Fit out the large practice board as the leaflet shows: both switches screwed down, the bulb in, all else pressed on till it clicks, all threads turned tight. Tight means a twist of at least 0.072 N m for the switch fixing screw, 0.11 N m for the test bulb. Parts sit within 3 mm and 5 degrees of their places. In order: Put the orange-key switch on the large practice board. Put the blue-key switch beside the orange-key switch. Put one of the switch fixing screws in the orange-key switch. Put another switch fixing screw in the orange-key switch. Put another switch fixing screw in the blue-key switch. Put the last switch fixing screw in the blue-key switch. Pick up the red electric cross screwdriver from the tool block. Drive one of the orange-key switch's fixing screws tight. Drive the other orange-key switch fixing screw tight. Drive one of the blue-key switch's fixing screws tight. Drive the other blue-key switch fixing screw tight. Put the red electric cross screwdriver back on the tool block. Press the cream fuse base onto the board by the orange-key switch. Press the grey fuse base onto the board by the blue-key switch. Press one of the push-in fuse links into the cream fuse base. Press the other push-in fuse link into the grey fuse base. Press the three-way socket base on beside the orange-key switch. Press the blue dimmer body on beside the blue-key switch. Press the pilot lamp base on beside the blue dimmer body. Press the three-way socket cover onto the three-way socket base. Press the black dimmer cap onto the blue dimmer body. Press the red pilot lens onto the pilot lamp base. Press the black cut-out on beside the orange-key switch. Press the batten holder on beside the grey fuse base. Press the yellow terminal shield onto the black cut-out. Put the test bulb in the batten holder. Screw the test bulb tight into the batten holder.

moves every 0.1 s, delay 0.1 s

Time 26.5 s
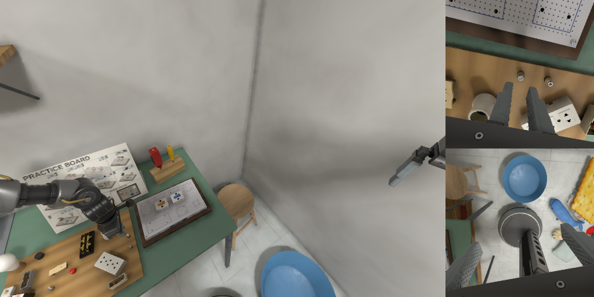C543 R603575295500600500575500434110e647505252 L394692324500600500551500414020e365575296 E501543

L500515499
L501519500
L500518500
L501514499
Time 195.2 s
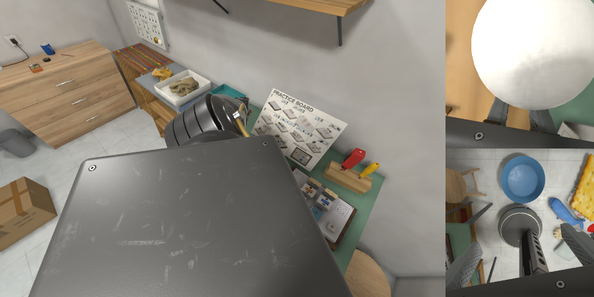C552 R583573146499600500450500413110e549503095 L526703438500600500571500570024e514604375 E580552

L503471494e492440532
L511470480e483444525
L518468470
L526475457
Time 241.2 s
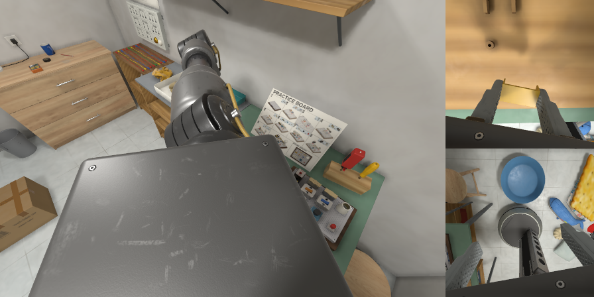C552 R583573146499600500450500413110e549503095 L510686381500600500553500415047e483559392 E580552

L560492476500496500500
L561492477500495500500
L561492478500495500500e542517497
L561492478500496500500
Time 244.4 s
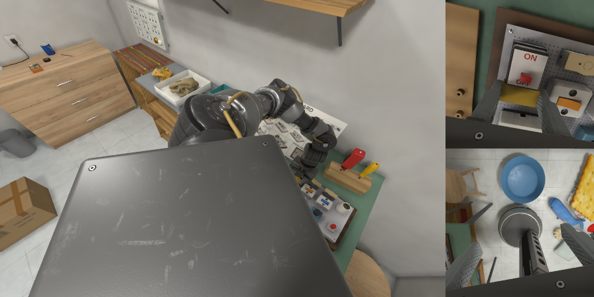C552 R583573146499600500450500413110e549503095 L593690351500600500570500428047e546586371 E580552

L500505500
L500505500
L500506500
L500506500
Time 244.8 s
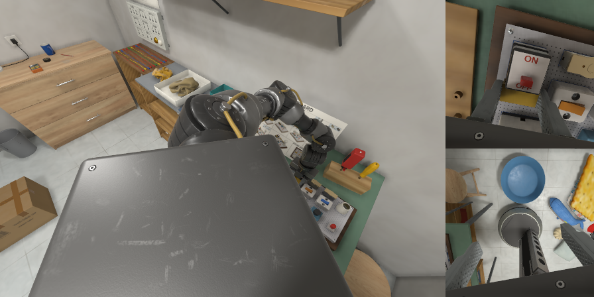C552 R583573146500600500450500413110e549503095 L593692351501600500570500428047e546588370 E580552

L500508500
L501501501
L500500500
hold
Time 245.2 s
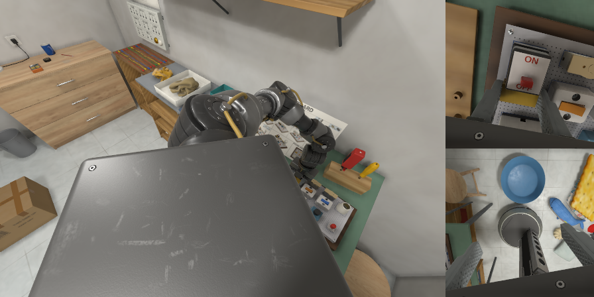C552 R583573146500600500450500413110e549503095 L593693352500600500570500428047e547588370 E580552

hold
hold
hold
hold
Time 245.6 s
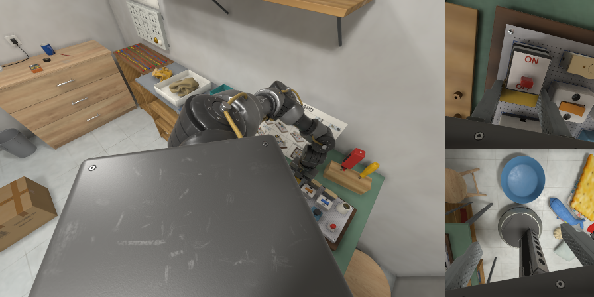C552 R583573146500600500450500413110e549503095 L593693352501600500570500428047e546588370 E580552

L500499499
L500498499
hold
hold
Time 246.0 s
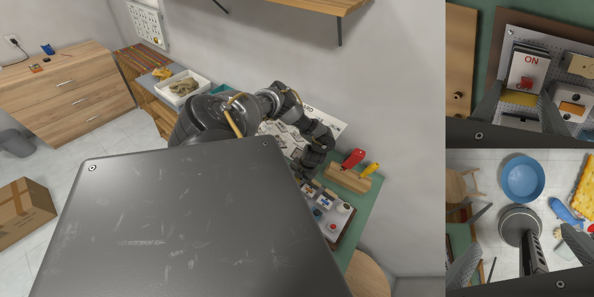C552 R583573146499600500450500413110e549503095 L593693351501600500570500428047e546588370 E580552

hold
L500499499
hold
hold
hold
L500500500
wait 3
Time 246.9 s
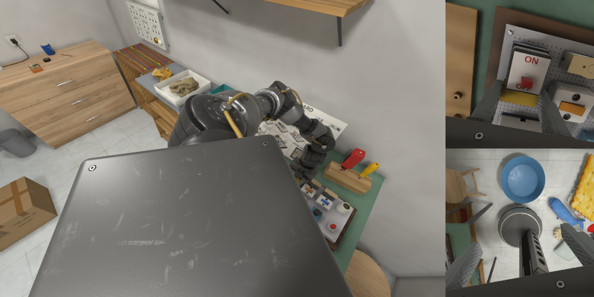C552 R583573146500600500450500413110e549503095 L593693351501600500570500428047e546588370 E580552

L500500500500500500510
L500500500500500500506
hold
hold
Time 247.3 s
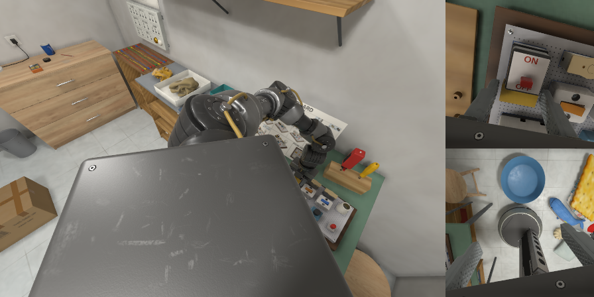C552 R583573146499600500450500413110e549503095 L593693351501600500570500428057e546588370 E580552

L499497500
L500486500
L498473502
L491463511
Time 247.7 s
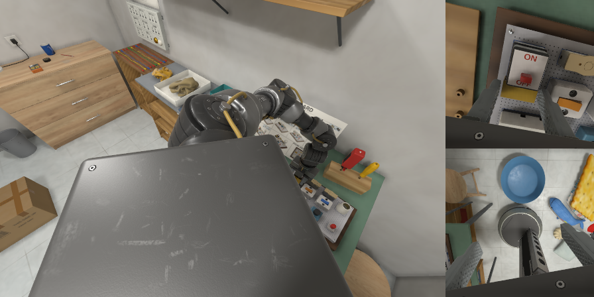C552 R583573146499600500450500413110e549503095 L593689351501600500570499428053e546587371 E580552

L481462523
L470472536
L462484545500500501519
L458490551
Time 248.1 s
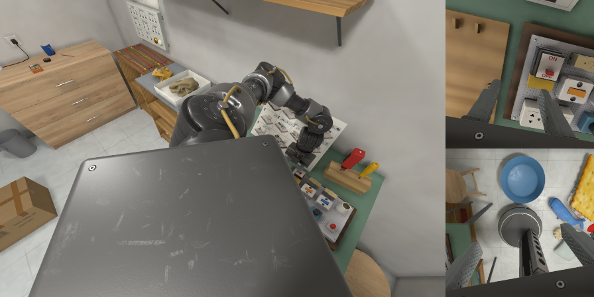C552 R583573146499600500450500413110e549503095 L584675363501600500570500428053e536577380 E580552

L459493550
L459494550
L459494549
L460493549
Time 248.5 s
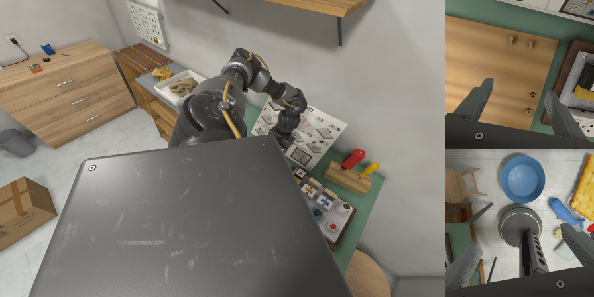C552 R583573146499600500450500413110e549503095 L567672383500600500570500428072e518571389 E580552

L459493551
L459494550
L458494550
L459494550
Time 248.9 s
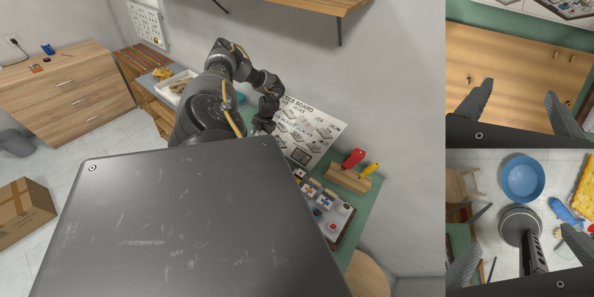C552 R583573146499600500450500413110e549503095 L550670404500600500570500428072e503565392 E580552

L459493550
L459493550
L459494550
L459495550
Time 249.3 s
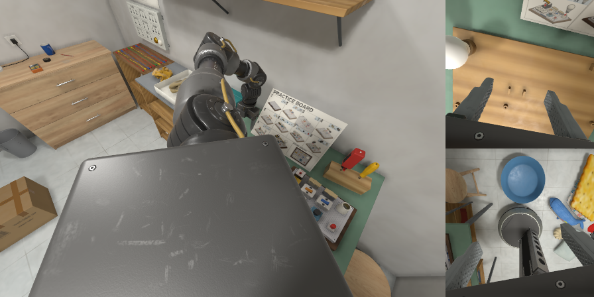C552 R583573146499600500450500413110e549503095 L532667426500600500570500428072e495561393 E580552

L461497548
L465505543500500500500
L472513535e526525494
L483517521e523526494
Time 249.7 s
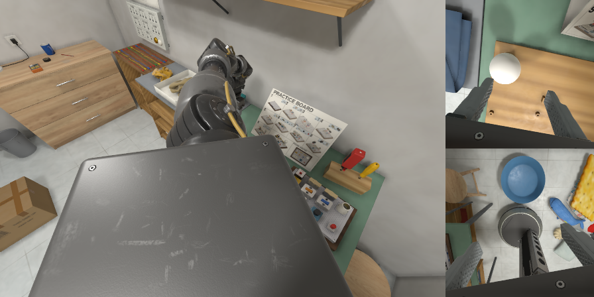C552 R583573146500600500450500413110e549503095 L516668445501600499570499428072e498566392 E580552

L495515509
L498511501
L500504500
hold
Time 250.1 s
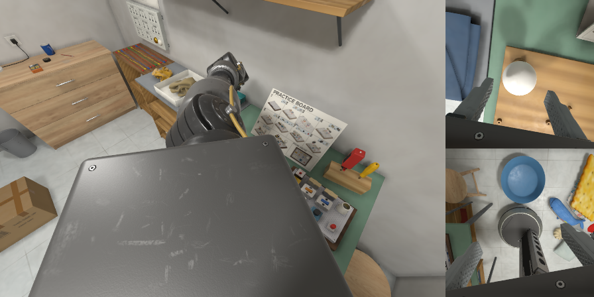C552 R583573146499600500450500413110e549503095 L513673448500600500570500428072e504575390 E580552

hold
L500508500
L500517500
L500525499
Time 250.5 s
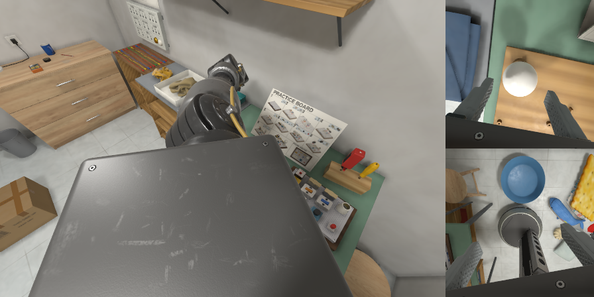C552 R583573146500600500450500413110e549503095 L513675449500600500570500428072e505576390 E580552

L500528500
L500528500
L500523501501500500500
L500516501
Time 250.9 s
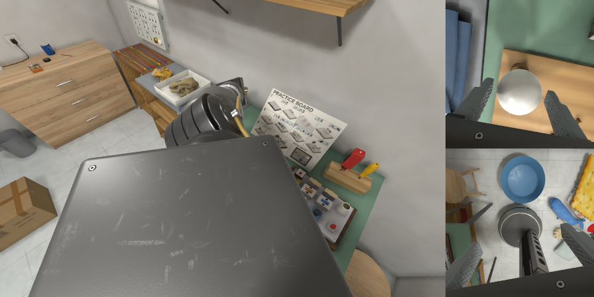C552 R583573146499600500450500413110e549503095 L513686448500600500570500428072e510591383 E580552

L500511500
L500506499
hold
hold
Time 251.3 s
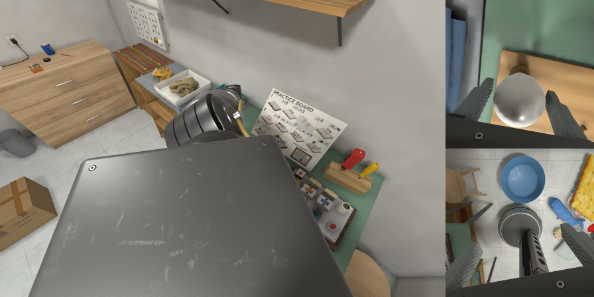C552 R583573146500600500450500413110e549503095 L513690448500600500570500428072e508597381 E580552

L500500500500500500494
L500500500
hold
hold
L500500500500500500494
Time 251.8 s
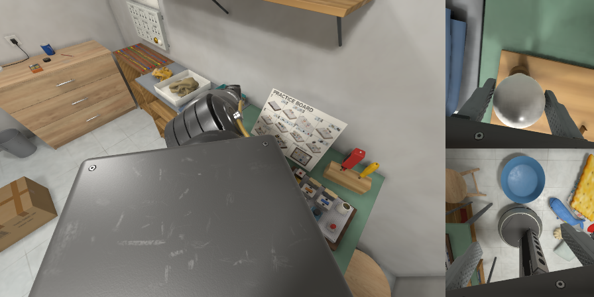C552 R583573146499600500450500413110e549503095 L513690448500600500570500428066e507597381 E580552

hold
L500500500500500500494
hold
hold
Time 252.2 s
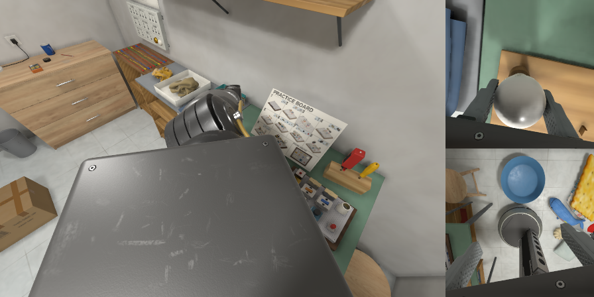C552 R583573146499600500450500413110e549503095 L513690448500600500570500428058e507597381 E580552

hold
L500488502500499499500e501472514
L501476501500499499507
L508464492500495500500
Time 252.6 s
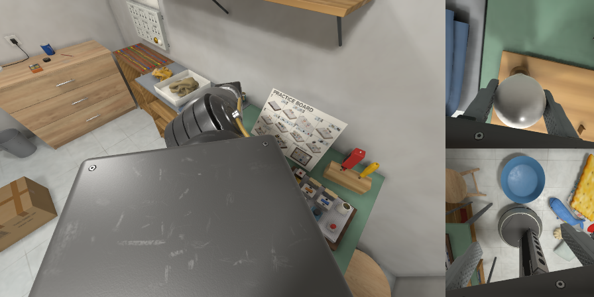C552 R583573146499600500450500413110e549503095 L513687449501600501570500429058e507593383 E580552

L516460480499490501500
L527467467499485501500
L536480458499480501500
L542490455499477500500
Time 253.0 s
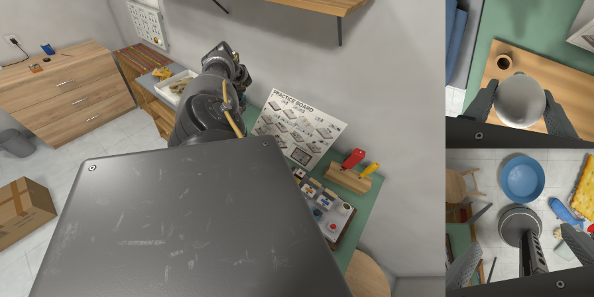C552 R583573146500600500450500413110e549503095 L522674440500600501581500442058e501567392 E580552

L543494456499476500500
L543496456499475500500
L543496456499476500500
L542496455500476500500
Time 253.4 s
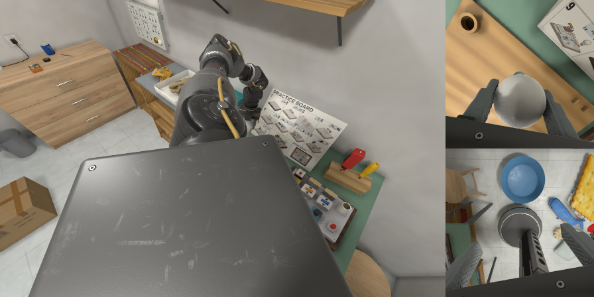C552 R583573146499600500450500413110e549503095 L539671421500600500596500474058e499563392 E580552

L541496455500476500500
L542496455500476500500
L542496457499476500500
L542496457499476500500
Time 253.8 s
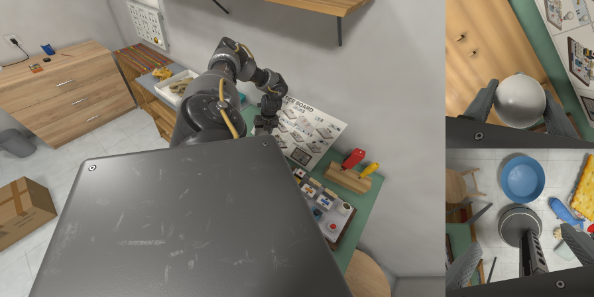C552 R583573146500600500450500413110e549503095 L557669402500600501600500508058e507564392 E580552

L541496456500476500500
L541496456500476500500
L542495455500476500500e538506488
L542495455500476500500
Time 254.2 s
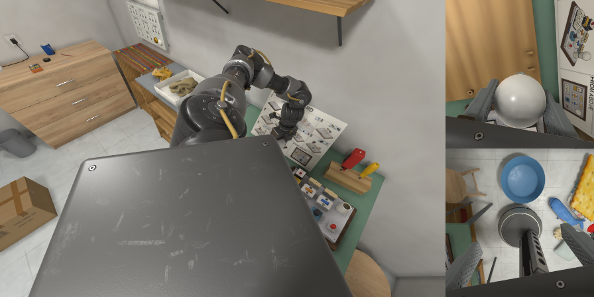C552 R583573146499600500450500413110e549503095 L574668384500600500591500542058e519568389 E580552

L542496456500476500500
L541497457500476500500
L541496457500476500500
L541496457500476500500
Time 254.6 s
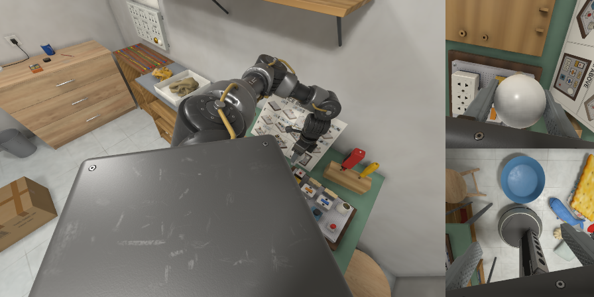C552 R583573146499600500450500413110e549503095 L592666365500600500571500570058e537572381 E580552

L541496456500476500500e545500470
L542495455500476500500e547495466
L542495455500476500500e545493463
L541496456500476500500e540499460
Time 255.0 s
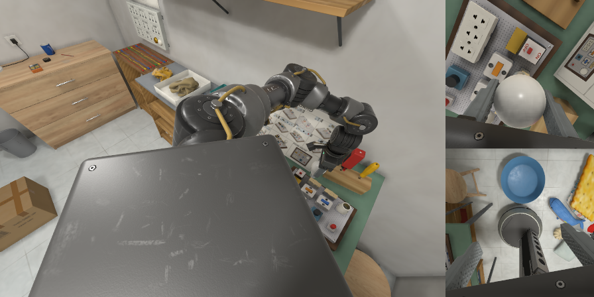C552 R583573146500600500450500413110e549503095 L609664347499600500542500591058e556573369 E580552

L542496456500475500500e539498455
L541496456500476500500e539496450
L541498457501477499500e537498445
L538505461501479499500
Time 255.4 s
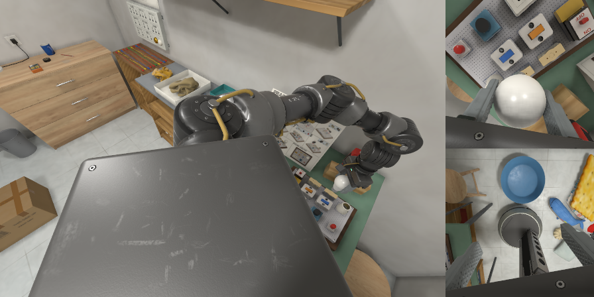C552 R583573146500600500450500413110e549503095 L627663328499600500508500600058e573572350 E580552

L532513466500481499500
L520518478500488500500
L508518491500495499500
L501513499
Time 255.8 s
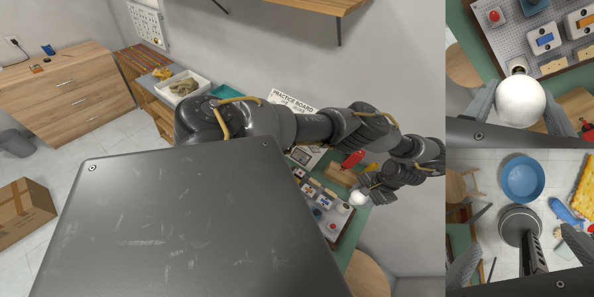C552 R583573146499600500450500413110e549503095 L638668317499600500486500599058e583575327 E580552

hold
L500500502500500500500
hold
hold
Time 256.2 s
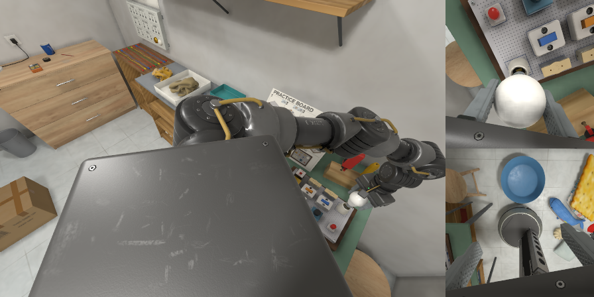C552 R583573146500600500450500413110e549503094 L638671316500600500485500599058e583577323 E580552

hold
hold
L499501500
L498503500
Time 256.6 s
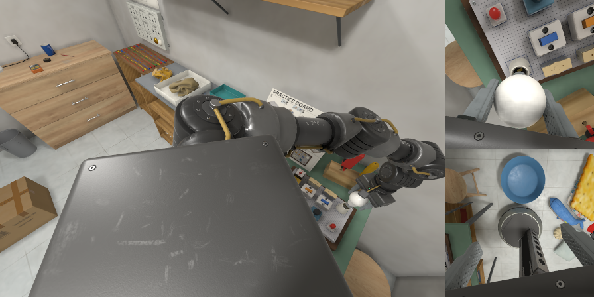C552 R583573146499600500450500413110e549503095 L638671317500600500485500599058e583577324 E580552

L498505500
L499506500
L500506499
L500505499
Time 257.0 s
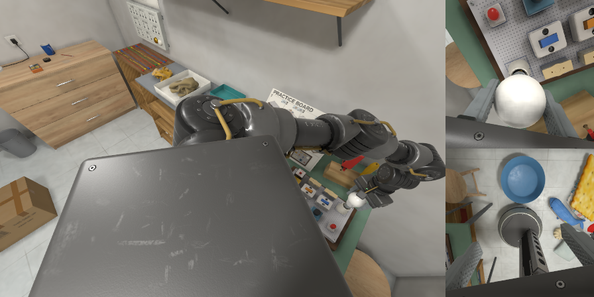C552 R583573146499600500450500413110e549503095 L638673316500600500485500599058e583578323 E580552

L500505500
L500505501
L500505500
L500505500
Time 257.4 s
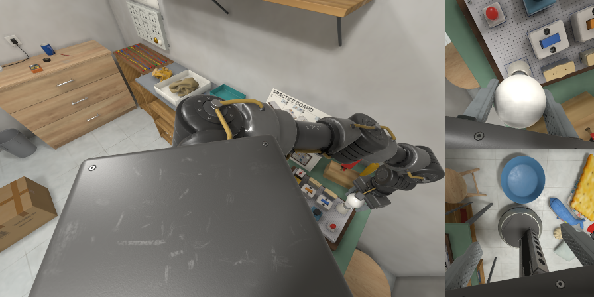C552 R583573146499600500450500413110e549503095 L638675316500600500485500599058e583580321 E580552

L500506499
L500506500
L500505500
L499499500
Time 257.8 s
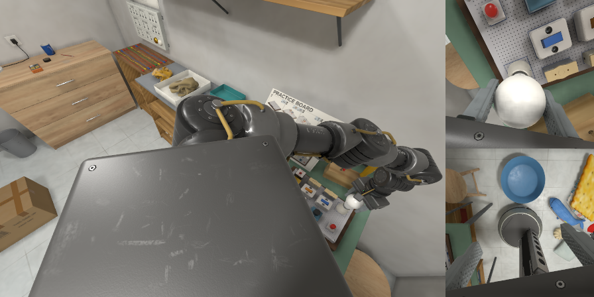C552 R583573146499600500450500413110e549503095 L638677316500600500485500599058e583581319 E580552

hold
hold
hold
hold
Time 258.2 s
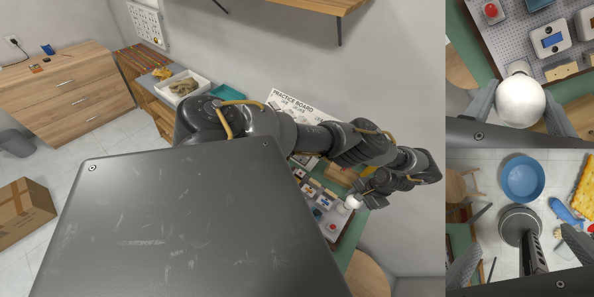C552 R583573146499600500450500413110e549503095 L638677316500600500485500599058e583581319 E580552

hold
L499499501500523500500
L499499501500546500500
L499499500501556500500
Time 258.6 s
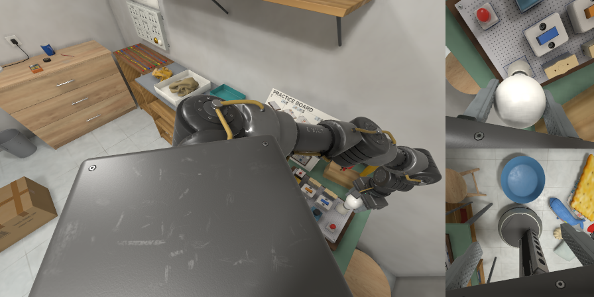C552 R583573146499600500450500413110e549503095 L638677316500600500507500600058e583581319 E580552

L499499500501557500500
L499499500500557500500
L499499500500557500500
L499499500501557500500e503487502
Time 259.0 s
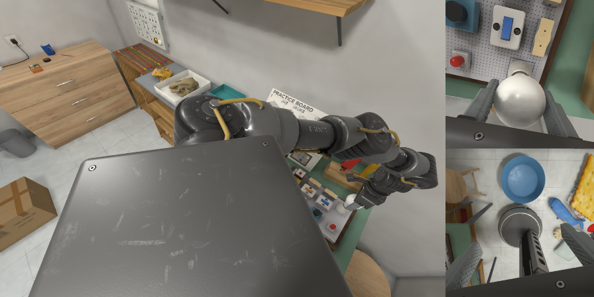C552 R583573146499600500450500413110e549503095 L638677316500600500578500562058e584578321 E580552

L498499500501557500500
L498499500500558500500e502494503
L498499500500558500500
L498499500500557500500e501501501
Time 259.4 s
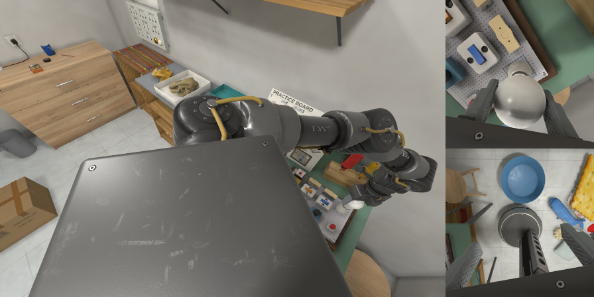C552 R583573146499600500450500413110e548503095 L638677316500600500599500484058e584574321 E580552

L498499500500557500500
L498499500500558500500e499501502
L498499500500557500500
L498499500500557500500e499502502
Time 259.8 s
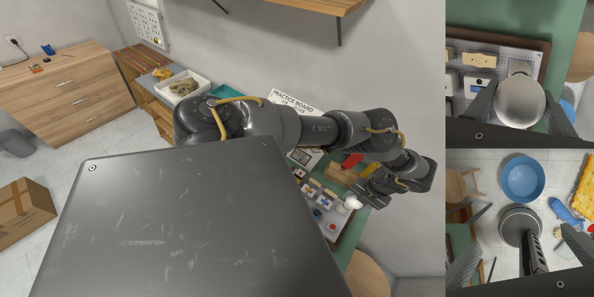C552 R583573146499600500450500413110e548503095 L638677316500600500555500416058e584574321 E580552

L498499500500558500500
L498499500500558500500e501502501
L498499500500557500500
L498499500500557501500e499500499
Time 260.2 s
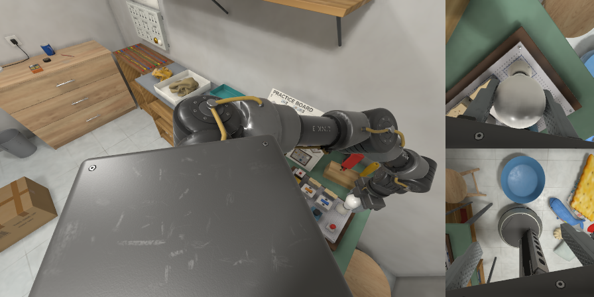C552 R583573146499600500450500413110e549503095 L638677316501600500475500403058e584574321 E580552

L498499500500555501500e499502498
L498499501500541500500
L498499500499526500510
L498499501499512501500
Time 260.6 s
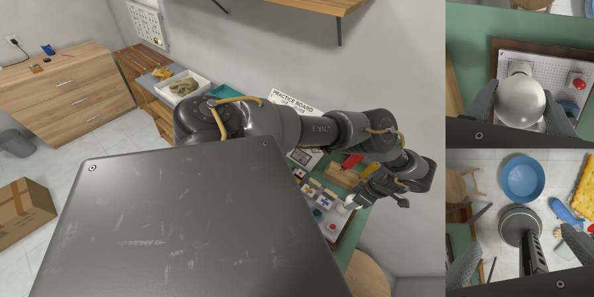C552 R583573146499600500450500413110e549503095 L638677316501600500420501440058e584574321 E580552

hold
L499499500500500500500
L500499499500496500500
L500500500500478500500
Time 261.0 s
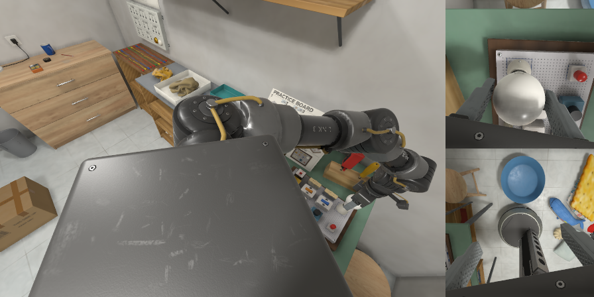C552 R583573146500600500450500413110e549503095 L638677316500600500416500446068e585574321 E580552

L500500500500459500500
L500500500500448500500
L500500500500446500500
L500500501500446500500
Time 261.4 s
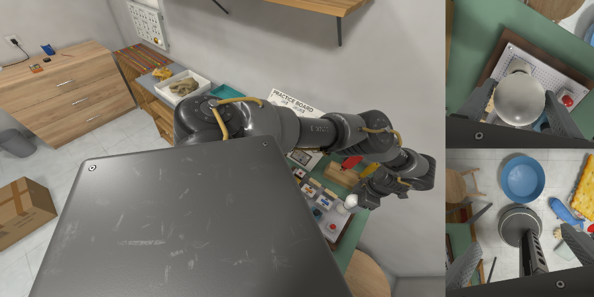C552 R583573146499600500450500413110e549503095 L638677316500600499461499408068e584576321 E580552

L500500501501447500500
L500500500501447500500
L500500499500447500500
L500500500500447500500
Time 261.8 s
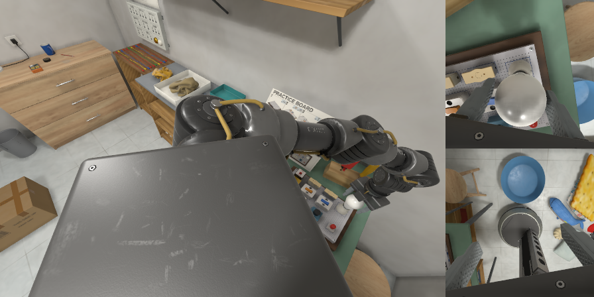C552 R583573146499600500450500413110e549503095 L638677316500600500537500407068e583580320 E580552

L500500500500447500500
L499500500500447500500
L499500500500447500500
L500500500500447500500
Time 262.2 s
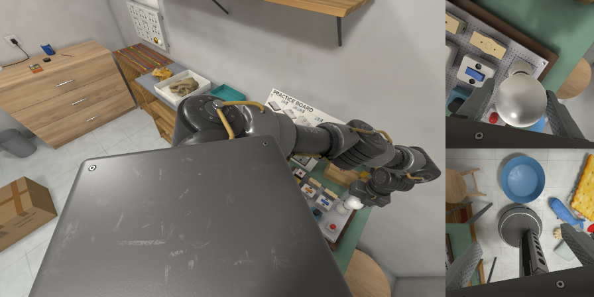C552 R583573146499600500450500413110e549503095 L638677316500600500592500460068e583583319 E580552

L500500500500447500500
L500499500500447500500
L500500500500447500500
L499500500500446500500
